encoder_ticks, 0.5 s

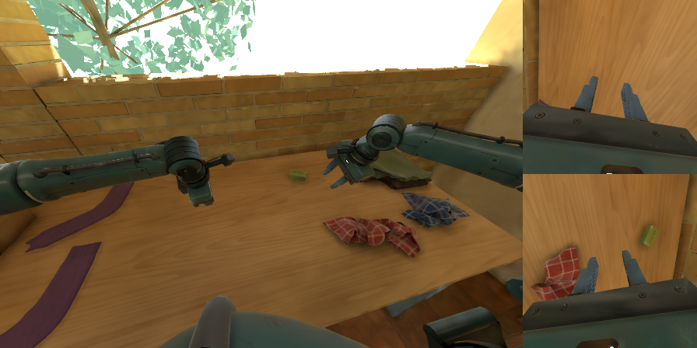R joints 89 74 -87 113 82 -68 -60, 482 -319 187, 40 15 -91, 90 15 42, 40. L joints 91 28 -93 105 65 -81 -2, 508 63 170, 43 -2 -90, -89 -14 -42, 39. Torso joints 393. Base. Head -12 38. Camera 114 -18 534, 77 -16 -61, -21 -98 0
3056,2894,1057,3336,2980,1277,1365,40,3081,2365,991,3247,2788,1126,2026,39,393,0,0,2048,1912,2480

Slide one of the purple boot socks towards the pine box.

3056,2894,1057,3336,2980,1277,1365,40,3081,2364,991,3246,2788,1125,2026,40,393,-5,88,2060,1912,2480
